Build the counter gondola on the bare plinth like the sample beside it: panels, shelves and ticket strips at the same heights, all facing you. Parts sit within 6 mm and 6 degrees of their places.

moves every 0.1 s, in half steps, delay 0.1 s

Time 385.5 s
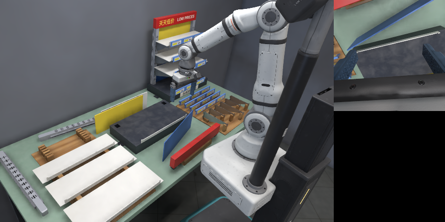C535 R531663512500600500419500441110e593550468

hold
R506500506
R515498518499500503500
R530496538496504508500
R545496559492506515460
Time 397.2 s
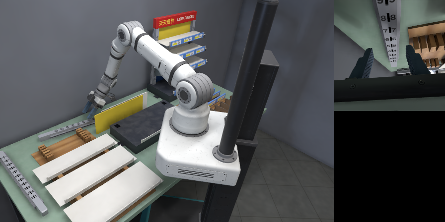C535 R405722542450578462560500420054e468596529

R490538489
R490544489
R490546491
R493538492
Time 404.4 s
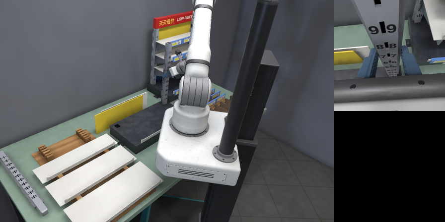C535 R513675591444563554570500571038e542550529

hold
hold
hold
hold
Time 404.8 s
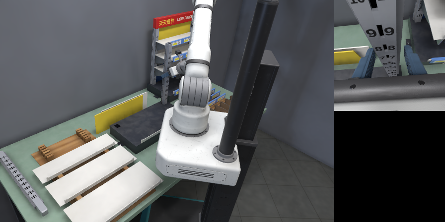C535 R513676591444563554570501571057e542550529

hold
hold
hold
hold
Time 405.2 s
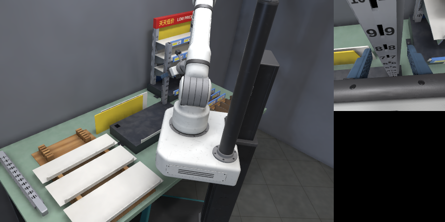C535 R513676591444563554570501571059e542550529

hold
hold
hold
hold
hold
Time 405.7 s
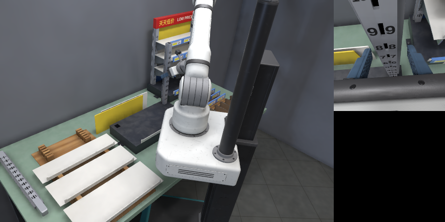C535 R513676591444563554570501571059e542550529

hold
hold
hold
hold
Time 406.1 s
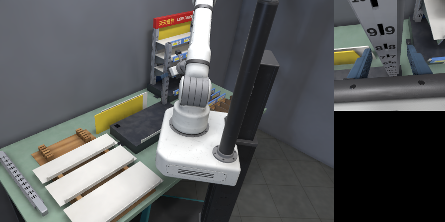C535 R513676591444563554570501571059e542550529

hold
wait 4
R504494494
R511486490
R525472481
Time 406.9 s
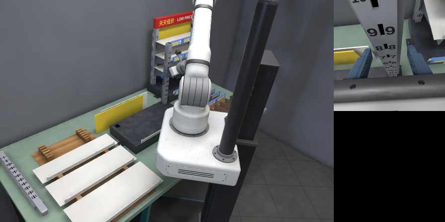C535 R513675590444563554570501571059e543549528

R533462474502502499500
R540456468502504499500
R536456462501506497500
R515466457499504498500
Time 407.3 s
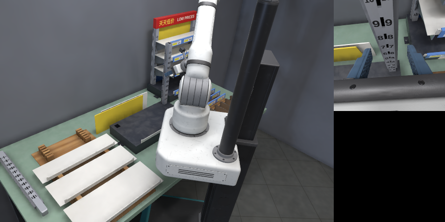C535 R520667585445563555571500570059e546541519

R488482451495500497495
R450506445490494495500
R421524440487488492500
R401542432483484487500
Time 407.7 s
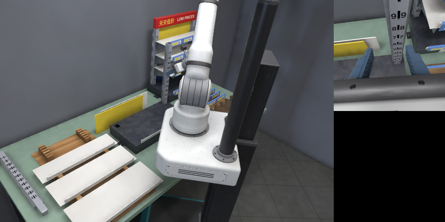C535 R515665575447567552571501571054e541537514

R395552428482482483500
R397558427480484477500
R403560427478486474500
R409560425480486471500
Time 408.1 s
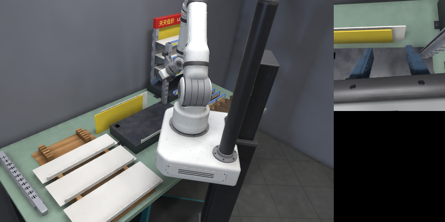C535 R494676561452580536563502578054e524539515

R412558422479486469500
R414552420480488467500
R412546420482488466500
R410540423486492465500
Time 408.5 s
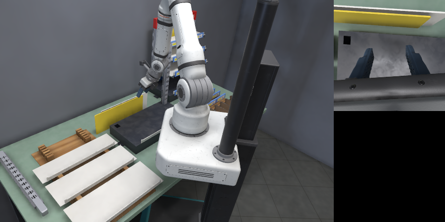C535 R476687545469593521556500583054e503542512

R409534432490494465500
R421524447495498472500
R437516462501502478500
R450510471505504484500
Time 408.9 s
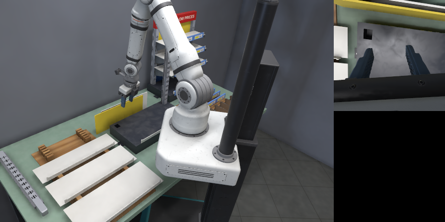C535 R459693533490598514552494585054e486547504

R449508473506504485500
R434510461504506482500
R409512442505512477500
R390514419504518475500
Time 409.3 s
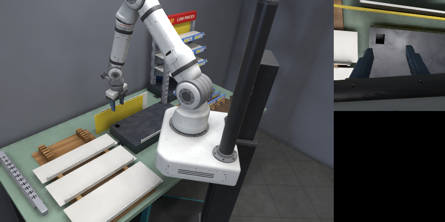C535 R447695526503598518554483582054e473552495

R391516402501522477500
R399518390493522479500
R409518381488522483500
R415520375486520484500
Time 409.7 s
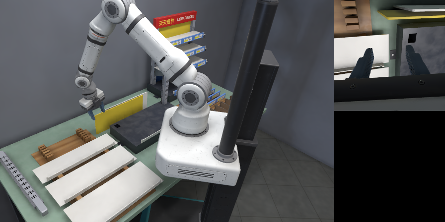C535 R426698506521597515562475574054e458563482

R424520376484518484500
R428522376480516486500
R430520376479516488500
R432522375478514491500
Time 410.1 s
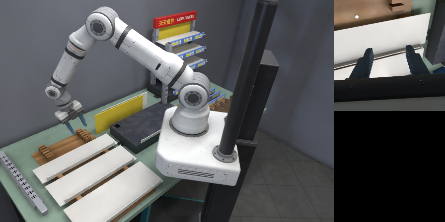C535 R410703481533594501568475569054e447576471

R430524376478510493500
R430530380477506495500
R427534383478504499500
R422540389482500504500
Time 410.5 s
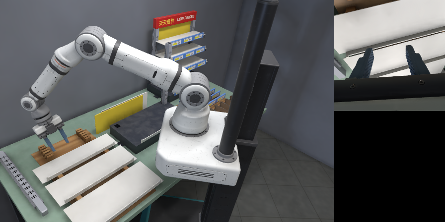C535 R396708456538591485571481567054e440591461

R416546395484496510500
R417550404487494513500
R421550417491494516500
R436542435493494517500
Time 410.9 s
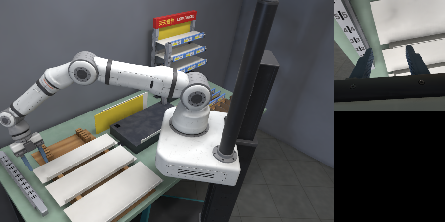C535 R379717435534591478570491571054e436612452

R454532457496496514500
R470518479497498510500
R485508494
hold
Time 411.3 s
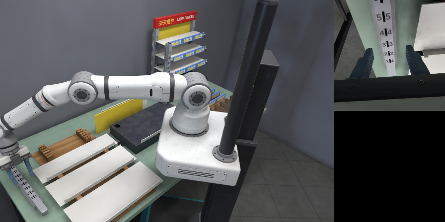C535 R371723426527593476568499573054e436622449

hold
hold
hold
hold
R504508499
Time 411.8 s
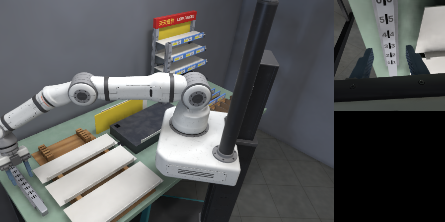C535 R371723426527593476568499573054e436622449

R506518494
R511532490
R511542490501500502500
R512548492
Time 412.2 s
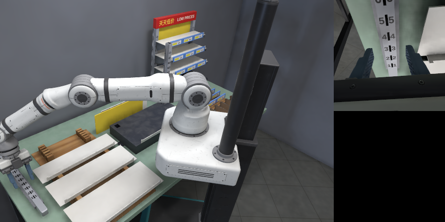C535 R373729425527593476568499573054e436625448

R510544492
R506532494
R503520497500500500460
R501508497500500500460
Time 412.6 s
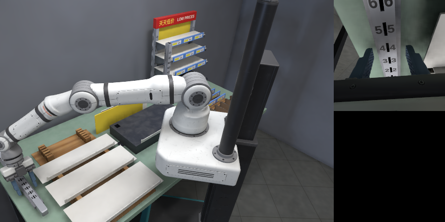C535 R374736424526593476568499573054e436630447

R502504499500500500460
hold
R500498500500500500460
R500498500500500500490
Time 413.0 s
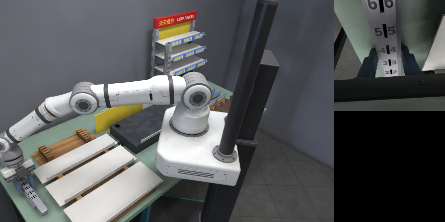C535 R374736424526593476568499573038e436630447

R500498500500500500490
R500498500500500500490
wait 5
R500496500
hold
hold
hold
R501492502
R501482502
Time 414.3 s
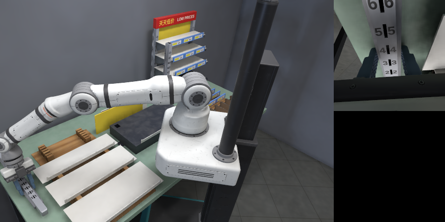C535 R374736424527593476568499573038e436630447

R498460501
R498440501
R498418501
R500412500
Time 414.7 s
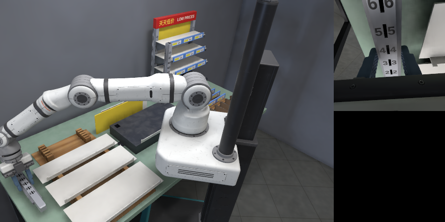C535 R374725424526593476569499573038e436619447

R500422500
R502442499
R503468501
hold
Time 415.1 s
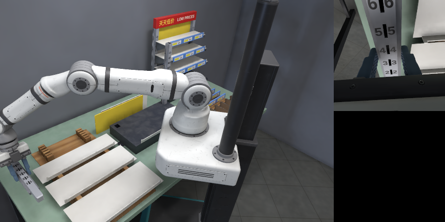C535 R374713424526593476569499573038e437609447

hold
hold
hold
hold
B494500498
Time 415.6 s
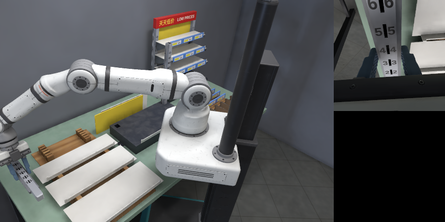C535 R374713424527593476568499573038e437609447

B485500495
B474500490
B463501484
B453501479
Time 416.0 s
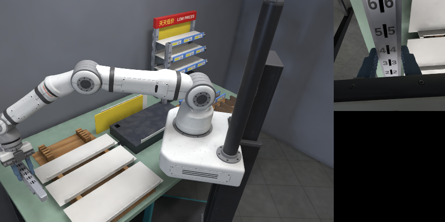C535 R381714424527593476569499573038e446609447

B446501476
B440500474
R501496502 B436500469
B435500466
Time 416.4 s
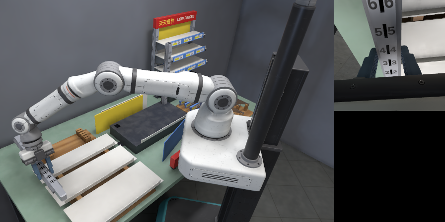C535 R402713426526593475572499570038e469609447

B436500464
B439500463
B444501462
B451500463
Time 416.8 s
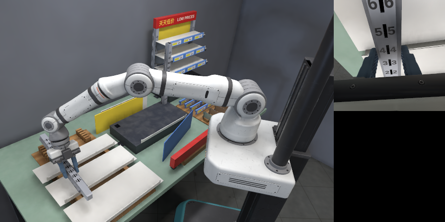C535 R426713429524593474575499566038e493609447

B460500465
B470500468
R498500501 B481500472
hold
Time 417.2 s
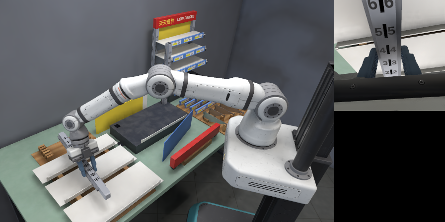C535 R440713433523593473577499564038e506609448

hold
R497500499
hold
hold
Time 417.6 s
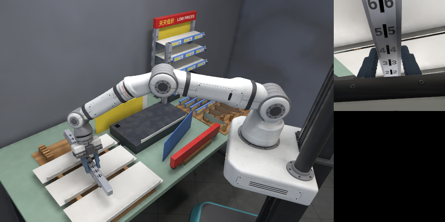C535 R440714437523593472579499561038e506609451

hold
hold
hold
hold
